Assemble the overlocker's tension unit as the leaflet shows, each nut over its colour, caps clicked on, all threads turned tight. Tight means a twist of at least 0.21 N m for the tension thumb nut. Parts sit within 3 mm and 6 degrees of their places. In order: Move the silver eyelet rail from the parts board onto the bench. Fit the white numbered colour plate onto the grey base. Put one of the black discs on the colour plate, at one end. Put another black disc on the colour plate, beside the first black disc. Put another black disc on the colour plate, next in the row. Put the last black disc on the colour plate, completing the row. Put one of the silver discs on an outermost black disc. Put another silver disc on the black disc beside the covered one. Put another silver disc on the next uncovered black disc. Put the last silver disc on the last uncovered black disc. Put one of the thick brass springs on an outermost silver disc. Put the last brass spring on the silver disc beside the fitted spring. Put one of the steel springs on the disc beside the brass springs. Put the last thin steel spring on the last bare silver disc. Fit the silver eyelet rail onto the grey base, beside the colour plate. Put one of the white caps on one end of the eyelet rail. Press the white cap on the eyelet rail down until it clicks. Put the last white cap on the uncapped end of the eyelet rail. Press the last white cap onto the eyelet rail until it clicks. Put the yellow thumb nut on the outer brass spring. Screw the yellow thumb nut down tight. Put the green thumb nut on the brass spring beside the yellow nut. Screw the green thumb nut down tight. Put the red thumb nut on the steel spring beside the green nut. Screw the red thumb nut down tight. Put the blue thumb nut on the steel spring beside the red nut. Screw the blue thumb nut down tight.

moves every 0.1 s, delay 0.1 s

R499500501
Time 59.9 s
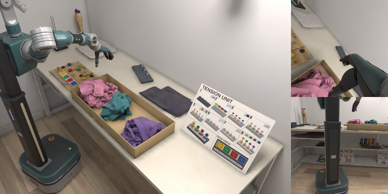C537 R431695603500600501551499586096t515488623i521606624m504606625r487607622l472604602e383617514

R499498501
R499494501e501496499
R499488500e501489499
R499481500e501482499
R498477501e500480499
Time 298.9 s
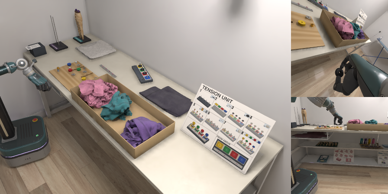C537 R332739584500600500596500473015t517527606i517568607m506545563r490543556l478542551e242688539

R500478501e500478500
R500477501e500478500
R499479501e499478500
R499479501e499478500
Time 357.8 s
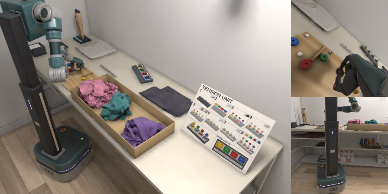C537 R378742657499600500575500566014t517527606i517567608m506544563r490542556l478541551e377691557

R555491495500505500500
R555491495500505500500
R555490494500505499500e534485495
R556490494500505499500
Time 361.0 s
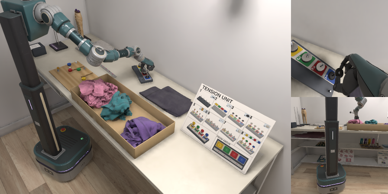C537 R505739642500600500594500535015t518525608i518564606m506545563r490543556l478541551e428670573

R498499499
hold
R498499500500501501500
R499499500500501502500
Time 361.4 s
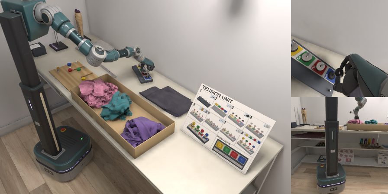C537 R505739642500600500594500534015t517526608i518565606m506545563r490543556l478541551e428670573

R499500501499500503500
R498501500498500504500
R498500500498500504500
R499500500499500504500
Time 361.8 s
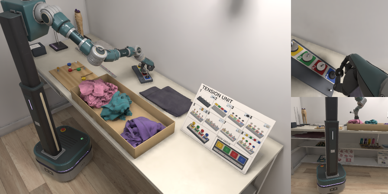C537 R505739643495600498594505534015t517526608i518565606m506545563r490543556l478541551e429669575

R499499500499500503500
R498500500499500504500
R498500500498500504500
R499500500498500504500
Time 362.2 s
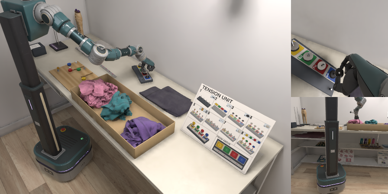C537 R505740643489599496593511534015t517526608i518565606m506545563r490543556l478541551e430669578

R499500500
R498501500500500501500
R498503499
R498504499
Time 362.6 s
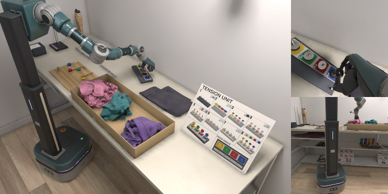C537 R505741643486599495593515534015t517526608i518565606m506545563r490543556l478541551e431669579

R498505500
R498505500
R498505500
R498505500
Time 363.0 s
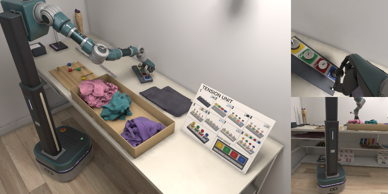C537 R505743643486599495593515534014t517526607i518565606m506545563r490543556l478541551e430670580

R498505500
R498505500
R498504500
hold
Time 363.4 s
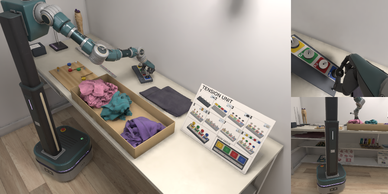C537 R505745643486599495593514534014t517526607i518565606m506545563r490543556l478541551e430671581

hold
hold
R498500500
R497498500
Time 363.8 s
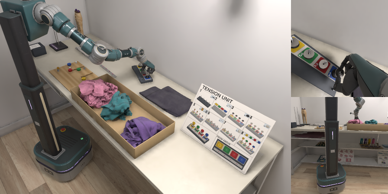C537 R505745643487599495593514534014t517526607i518565606m506545563r490543556l478541551e430671581

hold
R497500500
R497501500
R497503500
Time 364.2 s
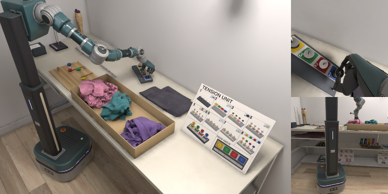C537 R505745643486599495593514534014t516526607i518566606m506545563r490543556l478541551e430671581

hold
hold
hold
R498500500
R498502500
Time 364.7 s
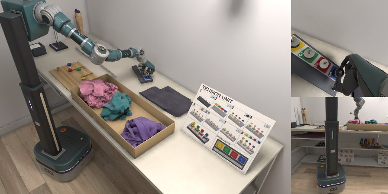C537 R505746643486599495593515534014t516527607i518566606m506545563r490543556l478541551e430671581

R498503500
R498503500
R498503500
R498504500
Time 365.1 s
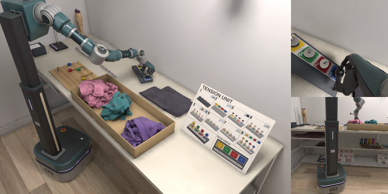C537 R505747643486599495593515534014t516527607i518566606m506545563r490543556l478541551e429672582

R498504500
R498504500
R498504500
R498504500
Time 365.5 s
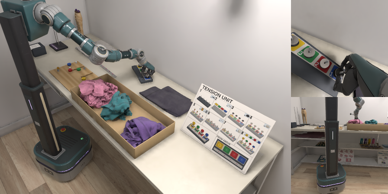C537 R505749643486599495593515534014t516527607i518566606m506545563r490543556l478541551e429673583

R498503500
hold
hold
Rt501505498i501495499
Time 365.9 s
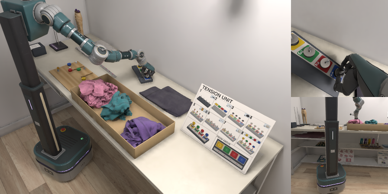C537 R505750643486599495593515534014t516527607i518566606m506545563r490543556l478541551e429673583

Rt500502499i500498500
Rt500499500i500501500
hold
Rt500498500i500502500
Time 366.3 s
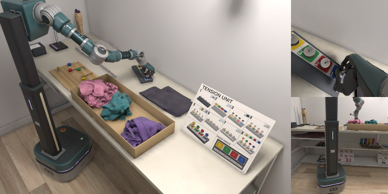C537 R505750643486599495593515534015t516526607i517567607m506545563r490543556l478541551e429673583

Rt500497500i500502500
Rt500497500
R498499499
hold
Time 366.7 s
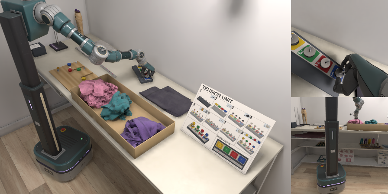C537 R505750643486599495593515534020t516523607i517569607m506545563r490543556l478541551e429673583

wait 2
R498498500
R498497500
R498491500
R498483500
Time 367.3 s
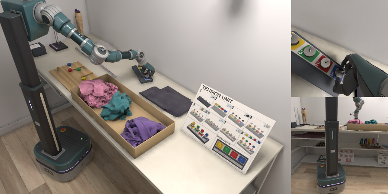C537 R504749643486599495593515534020t516523607i517569607m506546563r490543556l478541551e429673582

R499473500m500499501r500499501l500500501
R499467499m500499505r500498504l500500503
R499469499i499501501m500498507l500499503
R498474499m500499507r500499506l501498505
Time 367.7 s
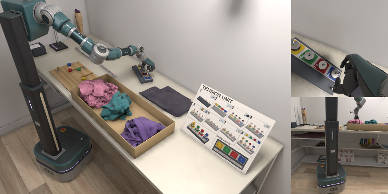C537 R504737643487599495593514534020t516523607i517570607m506544567r490541559l478541553e431668578

R499484500m500500506l500499503
Rt501500500m500500504r500500502l500500503
R498499500r500500502l500500502
Rr500500502
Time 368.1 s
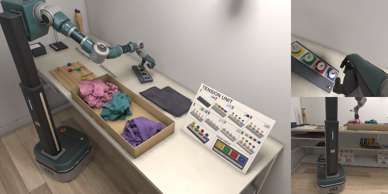C537 R504734643486599495593514534020t517522607i517570608m506543574r490541563l478540558e432667576

Ri500501500m500500501
Rt500499503i500504505m500500504
Rt501491512i500513514m499504521
Rt500478517i502525517m498525542r500500501l500500501
Rt499471513i505527511m499549545r500499501l501500501
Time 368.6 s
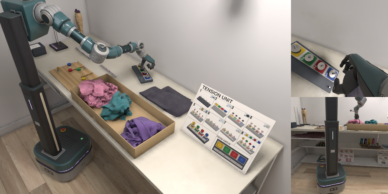C537 R504734643486599495593515534038t518513619i517585622m505547597r490541565l478540558e432667576

Rt500476505i505520502m500557529
Rt498486499i505508499m502534509r500500501l501499501
Ri503503499m502519500
hold
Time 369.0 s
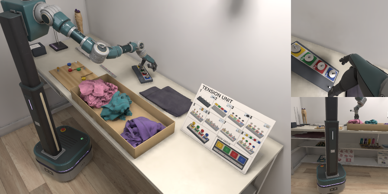C537 R504734643486599495593515534096t516489623i523604625m506601626r490540566l479539560e432667576

R498498500t499502501i501498501m500498500
R492495501500499500500t499508501i500492500m500488500
R484491503t500512501i500489500
R471491505500497499500t500513501i500490500m500488500
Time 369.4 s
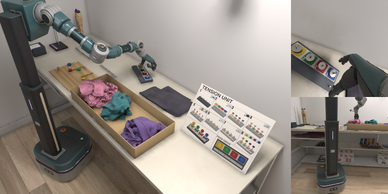C537 R502732644486599495593515534086t515494624i523596626m506594625r490541566l479539560e431666575

R459493508500495499500i500489500m500488500
R449497510500494499500t500504499i500488500m500488500
R445498512501494499500t500502498i500489500m500488500
R443500513501494500500t500507499i500489500m500488500
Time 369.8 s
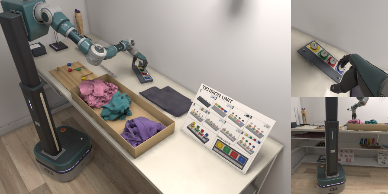C537 R483730647489599495590512541062t515504625i523582625m506580625r490541566l479539560e427666566

R443500513501493500500t500510500i500488500m500488500
R443500513500493499500t500511500i500489500m500495500
R443500512500493499500t500511500i500494500m500496500e490506492
R443500512501494500500t500511500i500497500e490507495
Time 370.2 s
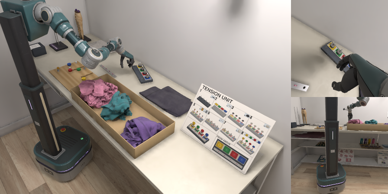C537 R460730653491599494586511550039t515516625i523569626m506570626r490541566l479539560e422669563

R443500512501494500500t500501500i500498500
R443500512501493499500t500504499i500496499m500496499r500500499l500500499
R443500512500493499500t500504500i501500500m500500499r500499500
R443500512500493499500t500506499i500499499m500498499
